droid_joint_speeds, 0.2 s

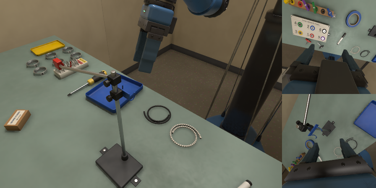R joints -1 24 100 -2 -102 -138, 632 -218 301, 39 -4 -92, -63 -74 -24, 70. L joints 0 49 65 0 -114 0, 684 216 332, 0 0 -100, 0 -100 0, 94. Torso joints 830. Camera 930 24 530, -58 -49 -65, -63 78 -1

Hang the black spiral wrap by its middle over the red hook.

[-0.17, -0.64, 0.52, -0.41, 0.14, 0.17, 0.35, 0.00, 0.01, -0.04, 0.00, 0.02, 0.00, 0.00, 0.000]
